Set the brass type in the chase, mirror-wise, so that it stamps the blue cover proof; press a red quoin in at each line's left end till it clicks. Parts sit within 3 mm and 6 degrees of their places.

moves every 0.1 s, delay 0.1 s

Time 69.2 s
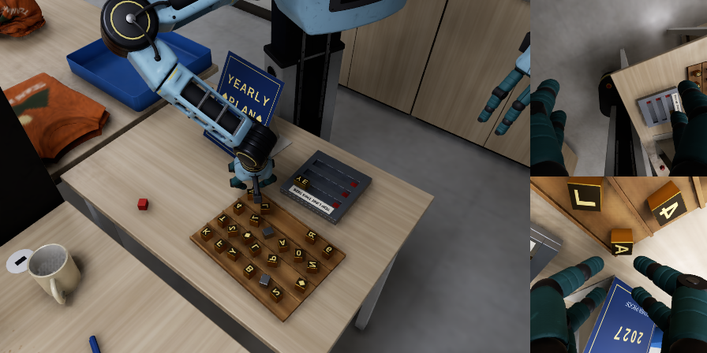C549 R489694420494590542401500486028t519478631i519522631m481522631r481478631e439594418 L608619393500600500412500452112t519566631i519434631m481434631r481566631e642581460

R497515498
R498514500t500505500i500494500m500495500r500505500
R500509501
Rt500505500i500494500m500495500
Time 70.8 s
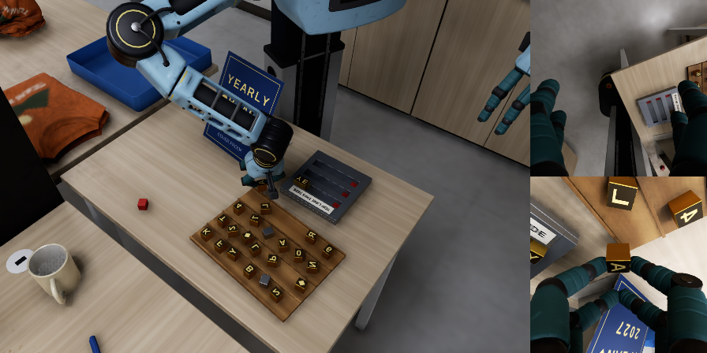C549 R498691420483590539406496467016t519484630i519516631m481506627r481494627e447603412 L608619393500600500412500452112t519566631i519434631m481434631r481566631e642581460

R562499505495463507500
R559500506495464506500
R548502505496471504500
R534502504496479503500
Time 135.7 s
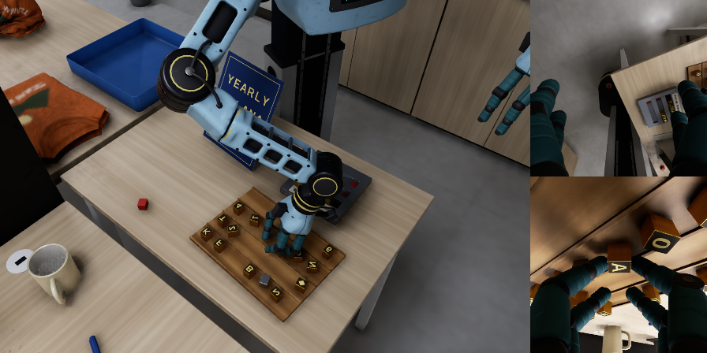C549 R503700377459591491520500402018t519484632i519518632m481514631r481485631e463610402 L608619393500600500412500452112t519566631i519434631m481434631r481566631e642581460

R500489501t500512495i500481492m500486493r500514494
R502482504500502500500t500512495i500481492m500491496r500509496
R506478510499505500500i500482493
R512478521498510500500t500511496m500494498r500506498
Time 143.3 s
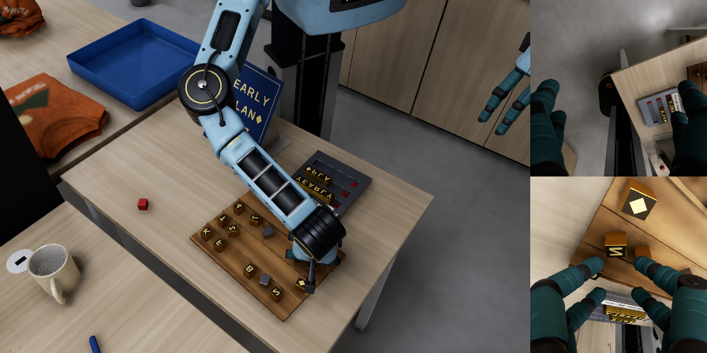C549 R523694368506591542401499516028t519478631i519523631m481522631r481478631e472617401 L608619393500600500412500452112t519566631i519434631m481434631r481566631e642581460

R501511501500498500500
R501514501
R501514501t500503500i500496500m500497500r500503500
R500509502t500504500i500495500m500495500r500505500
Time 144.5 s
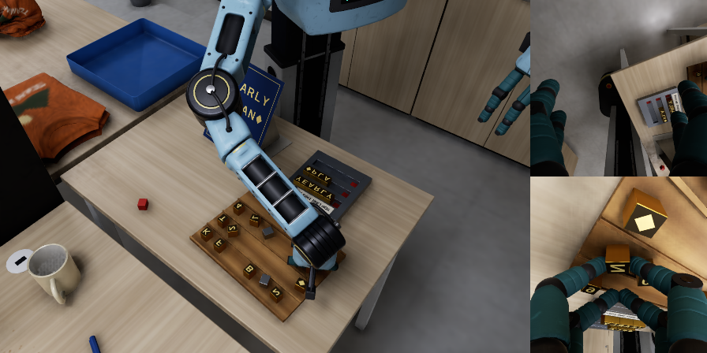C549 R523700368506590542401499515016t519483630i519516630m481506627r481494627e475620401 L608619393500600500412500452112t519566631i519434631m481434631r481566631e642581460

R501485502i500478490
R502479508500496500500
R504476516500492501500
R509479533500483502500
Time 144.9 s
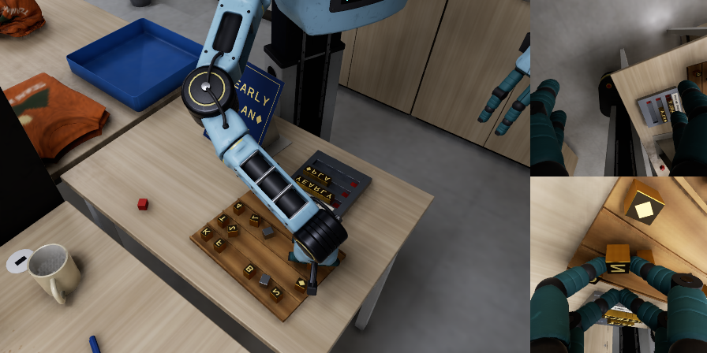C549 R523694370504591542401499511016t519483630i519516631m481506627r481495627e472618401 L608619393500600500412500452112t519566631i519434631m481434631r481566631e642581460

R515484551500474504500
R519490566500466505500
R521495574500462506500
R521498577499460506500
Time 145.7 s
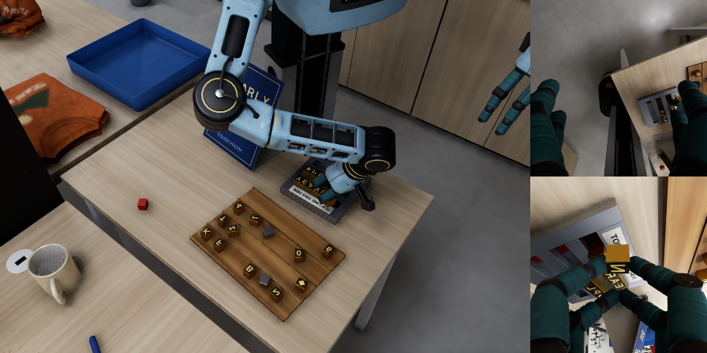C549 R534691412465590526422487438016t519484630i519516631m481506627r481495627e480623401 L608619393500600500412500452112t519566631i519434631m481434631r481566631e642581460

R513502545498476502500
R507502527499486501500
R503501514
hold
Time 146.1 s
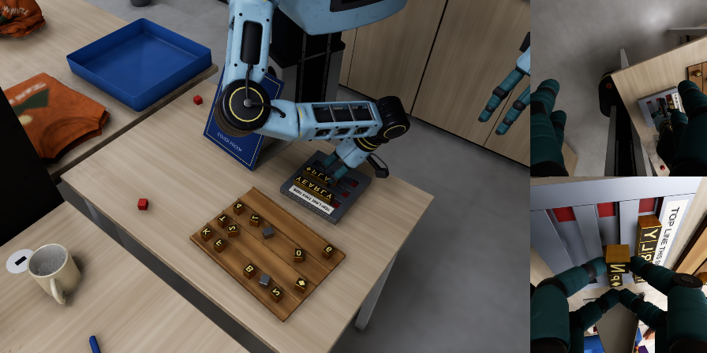C549 R538691423458590515438484423016t519484630i519516631m481506627r481495627e487626402 L608619393500600500412500452112t519566631i519434631m481434631r481566631e642581460

R500500502
hold
hold
R499506502
R498512502
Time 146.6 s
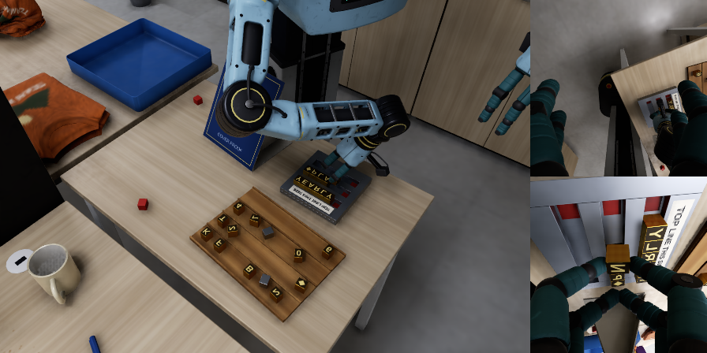C549 R538692424458590516438485423016t519484630i519516631m481506627r481495627e487626402 L608619393500600500412500452112t519566631i519434631m481434631r481566631e642581460

R497514502
R498512502
R500507502500500499500
R501504502502500498500
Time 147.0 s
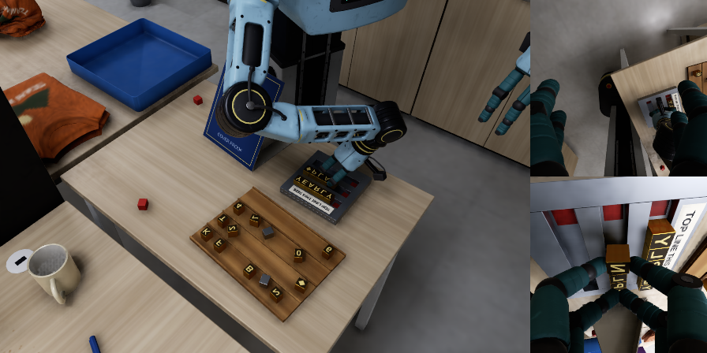C549 R537696424458589516438485423016t519484630i519516631m481506627r481495627e487628403 L608619393500600500412500452112t519566631i519434631m481434631r481566631e642581460

R500502501505500496500
R498502499508500494500
R497503498509500492500
R496504499508500493500t500514495i500478491m500489495r500510495
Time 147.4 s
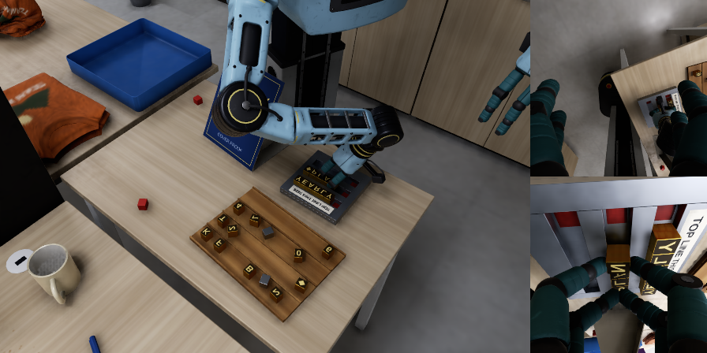C549 R537697424463590522437494422016t519484630i519516631m481506627r481495627e484627403 L608619393500600500412500452112t519566631i519434631m481434631r481566631e642581460

R496503500505500495500
R497502501
R498500502
Rt500513495i500479491m500490495r500510495
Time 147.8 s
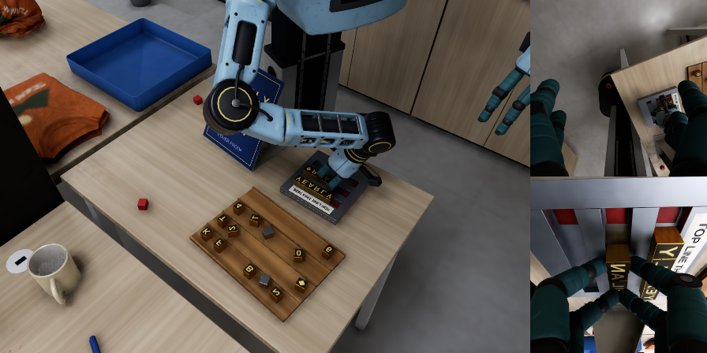C549 R536698424467591526437500422016t519484630i519516631m481506627r481495628e481626403 L608619393500600500412500452112t519566631i519434631m481434631r481566631e642581460

Ri500480491r500509495
hold
Ri500480492m500491496
hold
Rt500506498i500490497m500495498r500504498
Rt500499500i500500499m500499500r500500501
Rt500498500i500502500m500502500r500498500
Rt500496500i500504500m500504500r500496500
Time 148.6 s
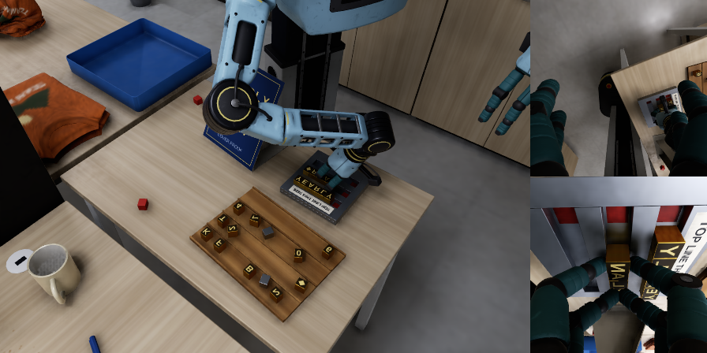C549 R536698424467591526437500422018t519482631i519517631m481507628r481493628e481626403 L608619393500600500412500452112t519566631i519434631m481434631r481566631e642581460

Rt500496500i500505500m500505500r500496500
hold
Rt500499500i500504500r500498500
hold
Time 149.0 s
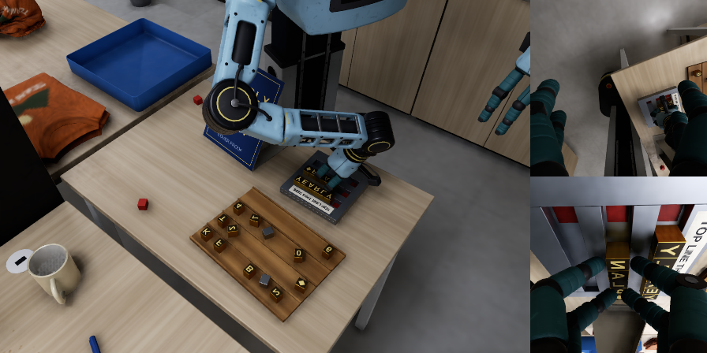C549 R536698424467591527437500422025t519478631i519520630m481512628r481490628e481626403 L608619393500600500412500452112t519566631i519434631m481434631r481566631e642581460

Ri500503501
Ri500504501
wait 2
R500498500i500504501
R500495500
R499491500t500501500i500504501
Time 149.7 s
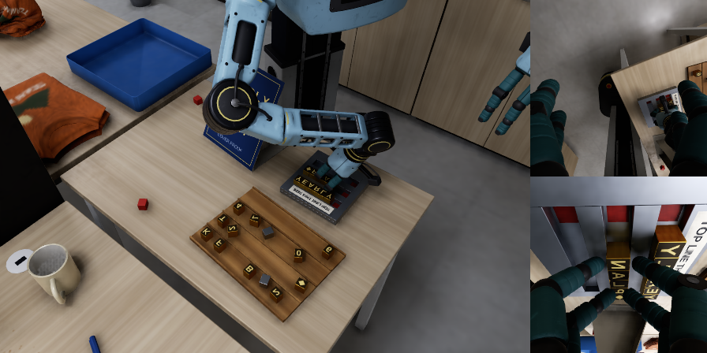C549 R536698424467591526437500422027t519479631i519521631m481512628r481489628e481626403 L608619393500600500412500452112t519566631i519434631m481434631r481566631e642581460

R499486501i500504501
R498484497500502500500i500502500
R496484490500507500500i500498500m500505501r500493501
R492487476500516501500t500499500m500507502r500491502
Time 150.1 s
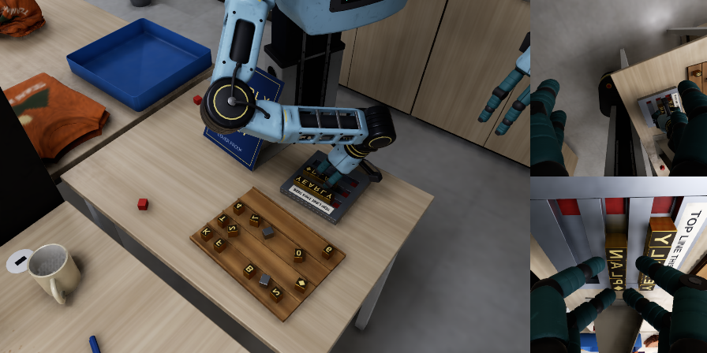C549 R535693423468591527435500424029t519479631i519524631m481512628r481488628e479624402 L608619393500600500412500452112t519566631i519434631m481434631r481566631e642581460

R487490458500526501500m500508502r500491502
R483494443500535500500m500506502r500494502
R480496433500541500500m500504501r500496501
R479498429500544500500m500503501
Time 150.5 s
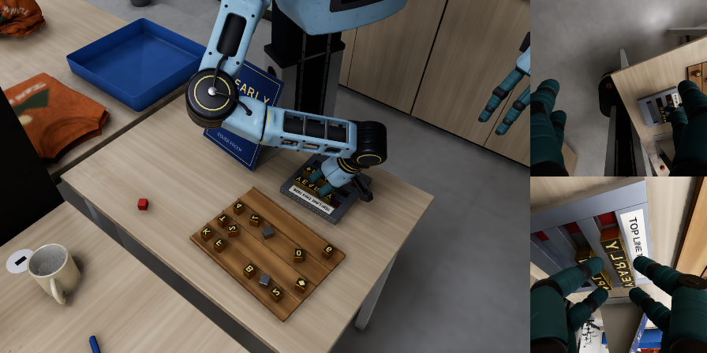C549 R531691407479590537413500450027t519478631i519522631m481520630r481480631e471619402 L608619393500600500412500452112t519566631i519434631m481434631r481566631e642581460

R478499427500545500500
R478499426499545500500
R478499426499545500500
R479500426499544500500
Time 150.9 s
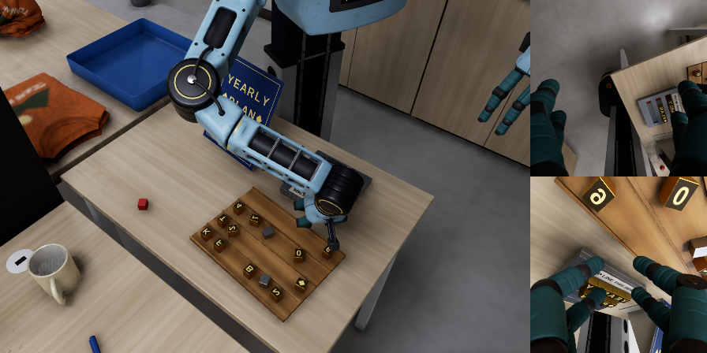C549 R524690383500590543400500499027t519478631i519522631m481522631r481478631e466615402 L608619393500600500412500452112t519566631i519434631m481434631r481566631e642581460

R479502427499544500500
R482506436499538501500
R486510452499529501500
R492511470498518501500
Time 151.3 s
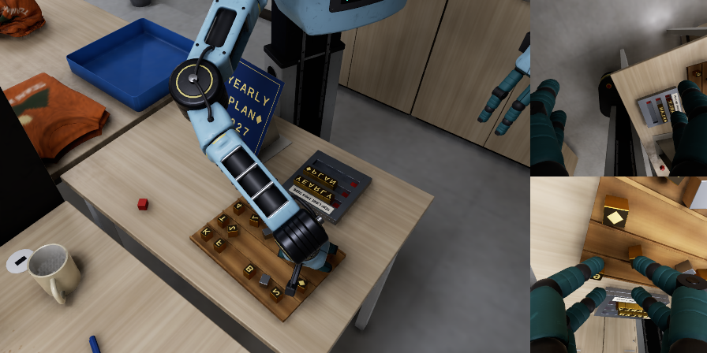C549 R519692361518590540409499542027t519478631i519522631m481522631r481478631e471616400 L608619393500600500412500452112t519566631i519434631m481434631r481566631e642581460

R496507486
R499503496498504500500
hold
hold
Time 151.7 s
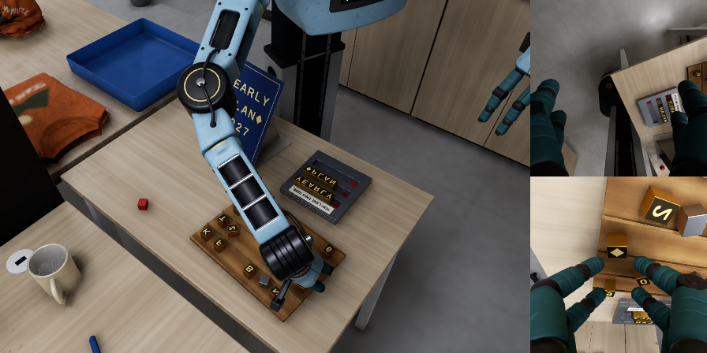C549 R518694357521591537413500550027t519478631i519522631m481522631r481478631e472616400 L608619393500600500412500452112t519566631i519434631m481434631r481566631e642581460

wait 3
R501499502
hold
hold
R502505502500502500500
R503511503500505500500
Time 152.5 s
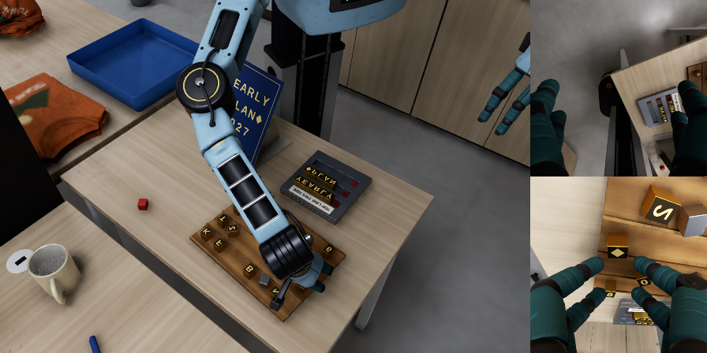C549 R518694357521591537413500550027t519478631i519522631m481522631r481478631e472617400 L608619393500600500412500452112t519566631i519434631m481434631r481566631e642581460

R502514503
R501513503t500504500i500494500m500495500r500504500
R501509502
hold
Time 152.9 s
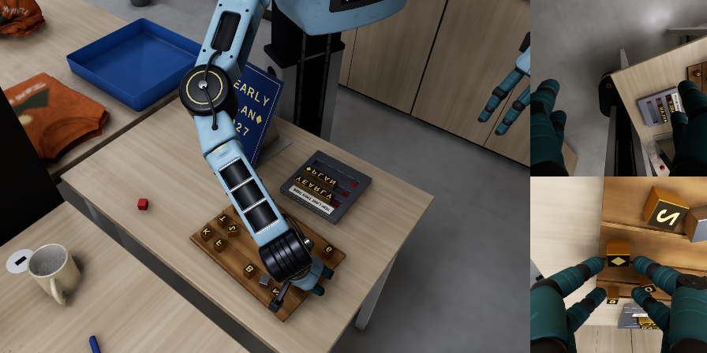C549 R518699357523590536416500554024t519480631i519520631m481520631r481480631e474618401 L608619393500600500412500452112t519566631i519434631m481434631r481566631e642581460

R500501501t500504501i500495500m500495500r500504501
Rt500499500i500499499r500504500
Rt500501500i500497499m500499500r500501500
Rt500506498i500489496m500492497r500507497
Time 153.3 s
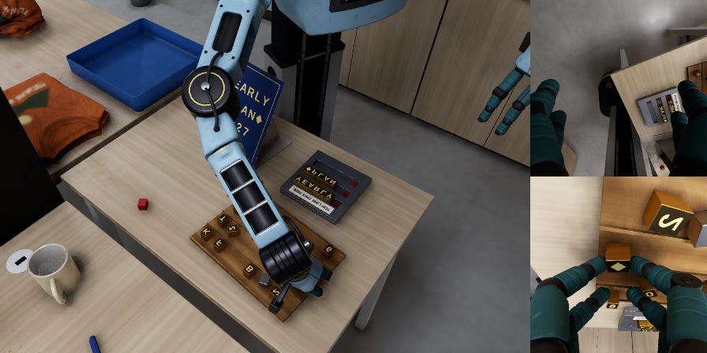C549 R518699357523591536416500554020t519482631i519518632m481515631r481484631e474619401 L608619393500600500412500452112t519566631i519434631m481434631r481566631e642581460

Rt500512495i500481492m500485493r500515493
R501498502t500515493i500476489m500480490r500520490
R501491502m500485492r500515493
R501483503t500515494i500476489m500489494r500511495
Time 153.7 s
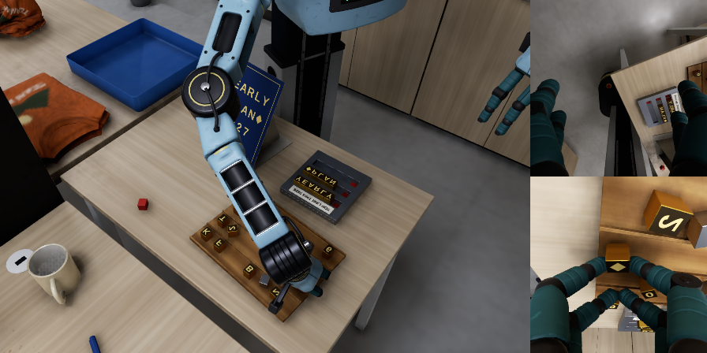C549 R519699357523591536416500554016t519484630i519516631m481505627r481494627e474618401 L608619393500600500412500452112t519566631i519434631m481434631r481566631e642581460

R502478508500496501500t500514495m500489495
R506476518501489501500
R513480535501478503500
R520485552502467503500
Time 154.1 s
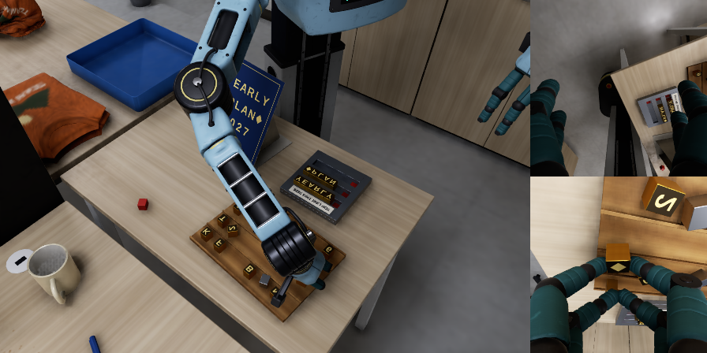C549 R520693360520591537412499548016t519483630i519516631m481505627r481494627e469616401 L608619393500600500412500452112t519566631i519434631m481434631r481566631e642581460

R524491565502459504500
R526495571502455505500
R527497573501454505500
R527498574500453505500
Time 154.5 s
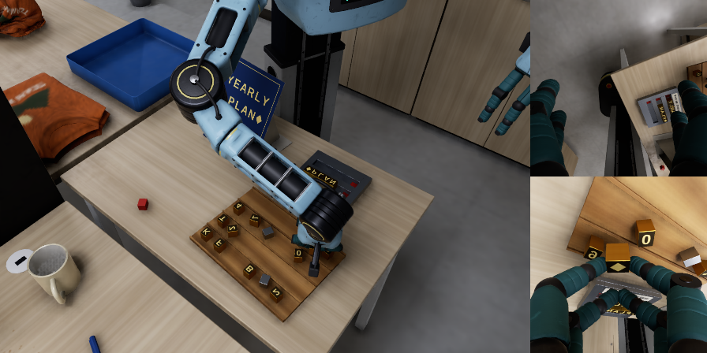C549 R527690380497591542400494506016t519483630i519516631m481505627r481494627e470616401 L608619393500600500412500452112t519566631i519434631m481434631r481566631e642581460

R527499573500453505500
R528499573499453505500
R527500571499454505500
R526501567498456504500
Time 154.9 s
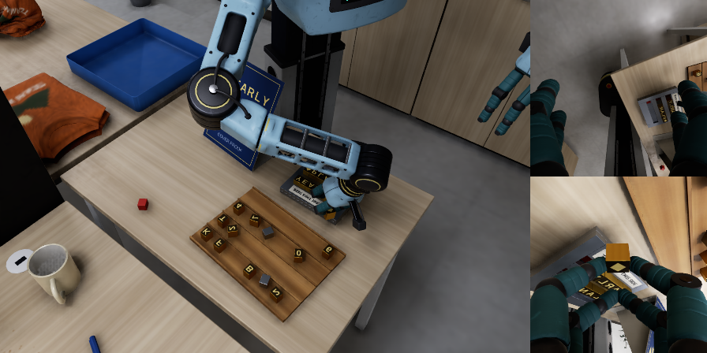C549 R535690403471590532412488455016t519483630i519516631m481505627r481494627e480621400 L608619393500600500412500452112t519566631i519434631m481434631r481566631e642581460

R520502554498465503500
R514502539499475502500
R508502522500486501500
R504501510500493500500
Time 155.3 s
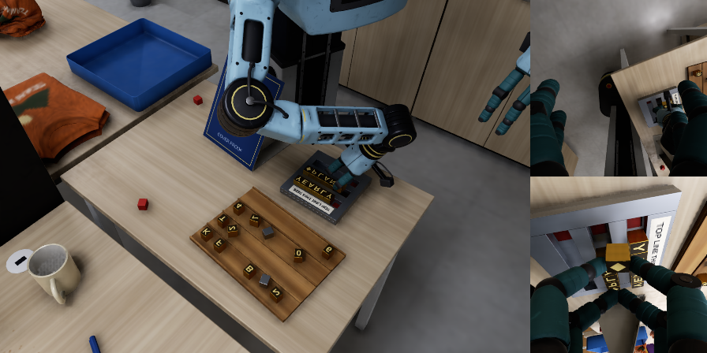C549 R541691420458589517435484425016t519483630i519516631m481505627r481494627e490625401 L608619393500600500412500452112t519566631i519434631m481434631r481566631e642581460

hold
hold
R500499501
hold
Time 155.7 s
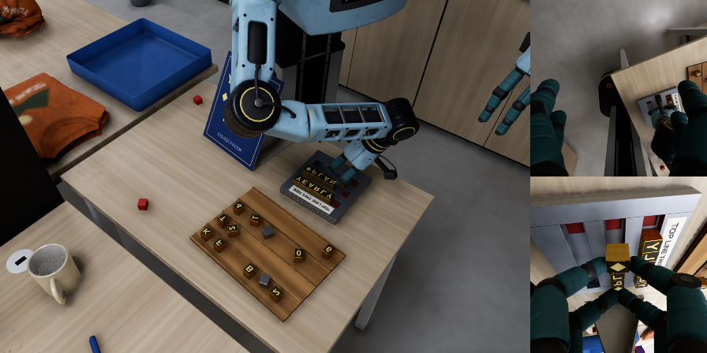C549 R541691421458589515438484423016t519483630i519516631m481505627r481494627e491625401 L608619393500600500412500452112t519566631i519434631m481434631r481566631e642581460

hold
hold
R499500501
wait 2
R498505501
R496511502
R496513502
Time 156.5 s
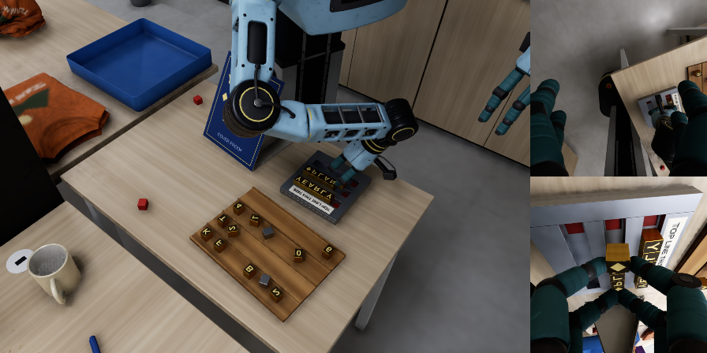C549 R541693421458589516438484423016t519483630i519516631m481505627r481494627e491626401 L608619393500600500412500452112t519566631i519434631m481434631r481566631e642581460

R498512502
R500507502501500499500
R501504502502501498500
R500502501505501495500
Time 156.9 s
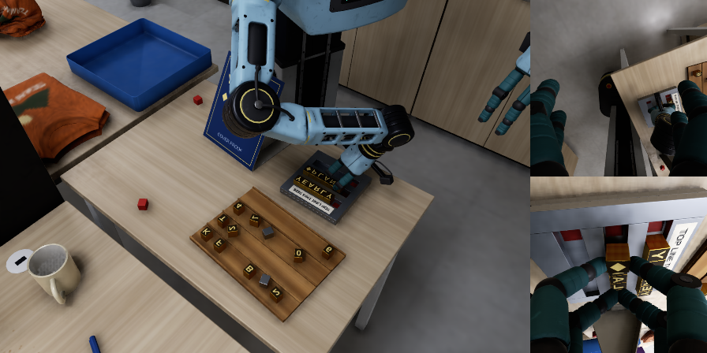C549 R540696422458589517438485423016t519483630i519516631m481505627r481494627e490627402 L608619393500600500412500452112t519566631i519434631m481434631r481566631e642581460

R498502499507500493500
R496504498509500492500
R496505499508500493500
R496504500
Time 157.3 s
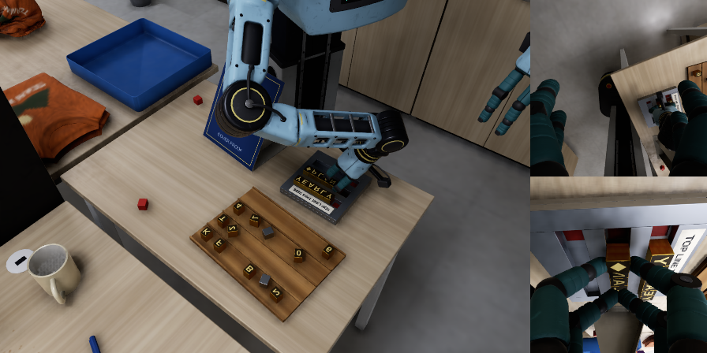C549 R540698421466591525437498422016t519484630i519516631m481505627r481494627e486626402 L608619393500600500412500452112t519566631i519434631m481434631r481566631e642581460

R497502502
R498501502501500499500
hold
hold
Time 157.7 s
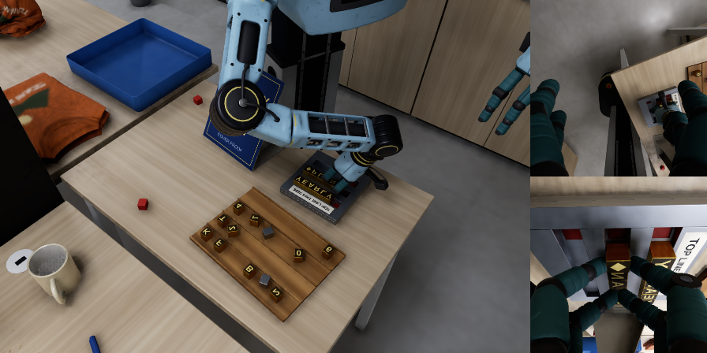C549 R539698421467591526437500422016t519484630i519516631m481505627r481494627e484626402 L608619393500600500412500452112t519566631i519434631m481434631r481566631e642581460

hold
R500499501500500500500
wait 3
R500500501t500509497i500485494m500493497r500507497
R499500501t500501499i500497499m500499499r500501499
Rt500498500i500502500m500502500r500498500
Rt500496500i500504500m500504500r500496500
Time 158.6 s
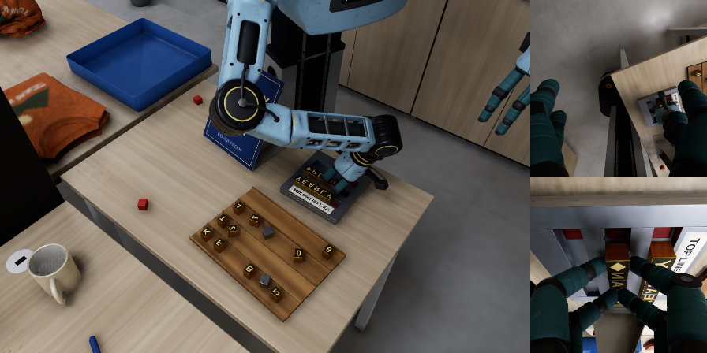C549 R539698421467591526437500422019t519482630i519516631m481506628r481492627e484626402 L608619393500600500412500452112t519566631i519434631m481434631r481566631e642581460

Rt500497500i500505500m500504500r500496500
Ri500504500
Rt500500499
Rt500501500i500503500
Ri500504500
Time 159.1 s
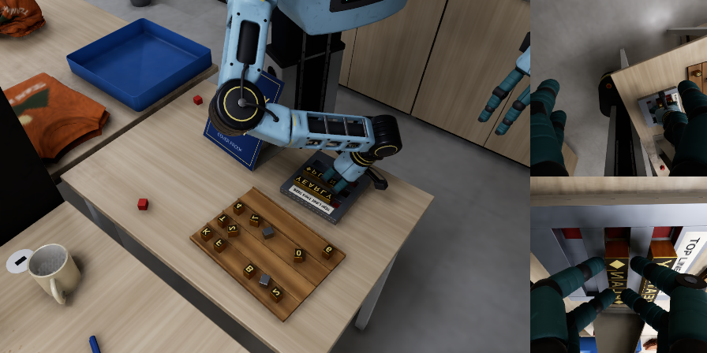C549 R539698421467591527437500422024t519479630i519519631m481510628r481489628e484626402 L608619393500600500412500452112t519566631i519434631m481434631r481566631e642581460

hold
Ri500504501
hold
R500498501
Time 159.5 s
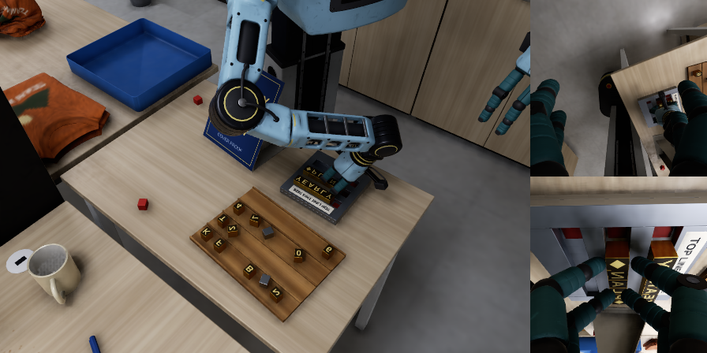C549 R539698421467591526437500422024t519480630i519520630m481510628r481489628e484626402 L608619393500600500412500452112t519566631i519434631m481434631r481566631e642581460

R499496501i500504501
R499492501i500504501
R499487501i500504501
R498484499500501500500
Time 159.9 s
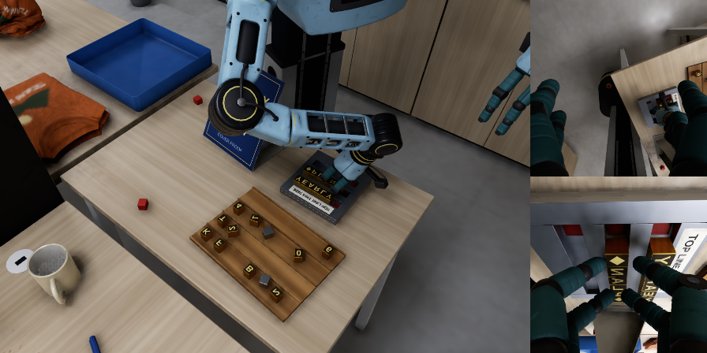C549 R539695421468591526437500422027t519480630i519524631m481510628r481489628e483625402 L608619393500600500412500452112t519566631i519434631m481434631r481566631e642581460

R493484495500503501500i500499500m500507502r500495502
R483486488500506501500t500499501m500509503r500492503
R469489478500511500500m500510503r500492503
R457493469500516500500t500499501m500507502r500493502
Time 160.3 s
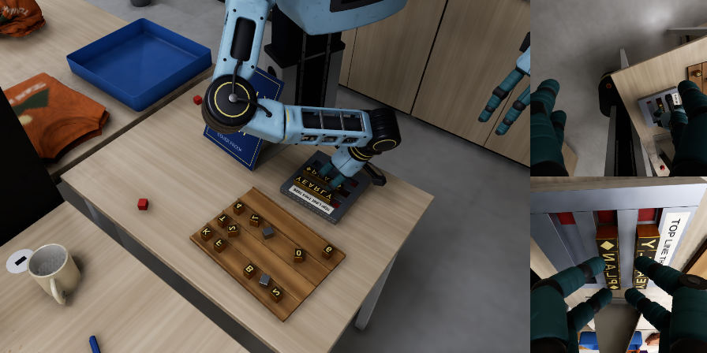C549 R534691418469591528433500426027t519479631i519523631m481517630r481483630e478621401 L608619393500600500412500452112t519566631i519434631m481434631r481566631e642581460

R448496463500519500500t500499500
R444498461500521500500m500503501
R443499459500521501500
R444500459500521501500
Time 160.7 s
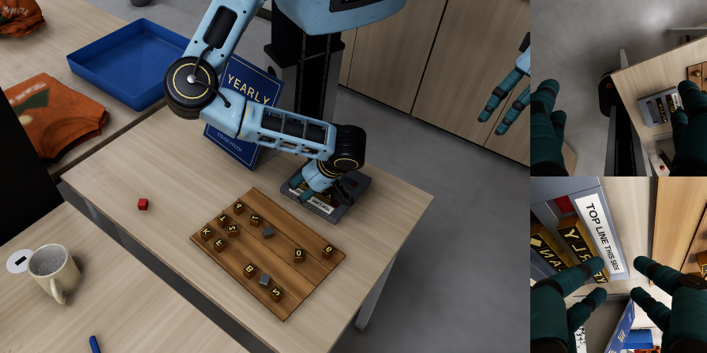C549 R517690405476591535418500443028t519478631i519522631m481521631r481479631e461613404 L608619393500600500412500452112t519566631i519434631m481434631r481566631e642581460

R445502460500521501500
R450506464500519500500
R461511472500515500500
R474512481499510500500
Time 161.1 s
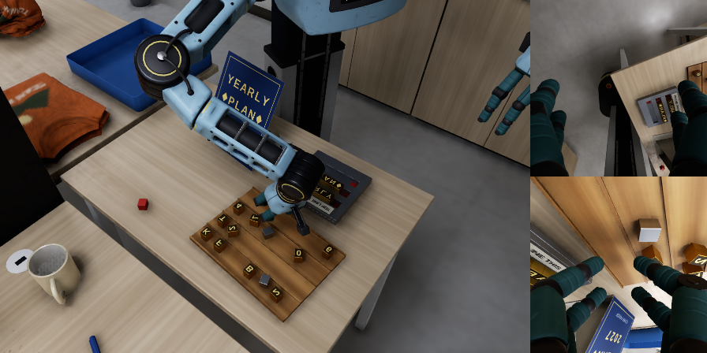C549 R501692393485590540407501463028t519478631i519522631m481522631r481479631e452607408 L608619393500600500412500452112t519566631i519434631m481434631r481566631e642581460

R486509491
hold
R498501500
hold
